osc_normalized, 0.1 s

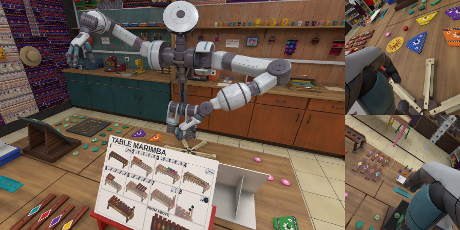R 558 -414 1378, 0 0 -100, 100 0 0, 119, tips 21 -14 152, 30 130 154, 6 130 155. L 420 203 911, 0 1 -100, -64 77 1, 24, tips 24 -27 133, 25 -89 135, 9 -54 93. Base. Camera 1322 503 1536, -83 -36 -43, -40 92 1

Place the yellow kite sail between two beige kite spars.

[0.000, 0.000, 0.000, 0.000, 0.000, 0.000, -1.00, 0.000, 0.000, 0.000, 0.000, 0.000, 0.000, 0.000, 0.000, 0.000, 0.000, 0.000, 0.000, 0.000, 0.000, 0.000, 0.59, 0.000, 0.000, 0.000, 0.000, 0.000, 0.000, 0.000, 0.000, 0.000, -0.020, 0.073, -0.018]
